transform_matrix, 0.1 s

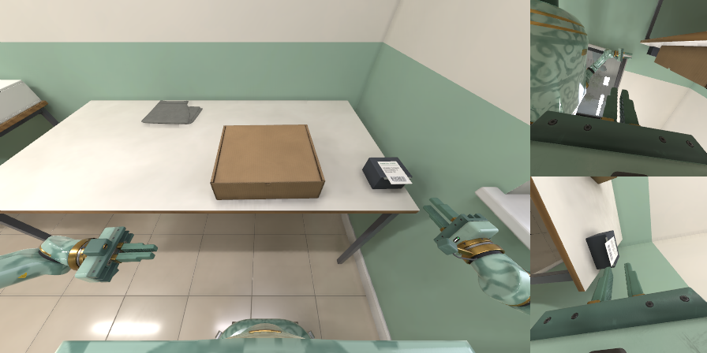R 424 -481 130, 99 3 -16, 16 2 99, 22. L 293 271 139, 2 -100 1, 100 2 -4, 6. Base. Head 0 49. Camera 153 0 566, 66 0 -75, 0 -100 0
right matrix: -0.030 0.164 0.986 0.424 0.999 0.018 0.028 -0.481 -0.013 0.986 -0.165 0.130; gripper: 0.022
left matrix: -0.041 0.999 0.024 0.293 -0.013 0.024 -1.000 0.271 -0.999 -0.042 0.012 0.139; gripper: 0.006
base: 0.000 0.000 0.000
head: -0.001 0.851

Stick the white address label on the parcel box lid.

right matrix: -0.030 0.115 0.993 0.444 0.999 0.017 0.028 -0.482 -0.014 0.993 -0.116 0.115
left matrix: -0.039 0.999 0.024 0.294 -0.013 0.024 -1.000 0.271 -0.999 -0.039 0.012 0.138; gripper: 0.008
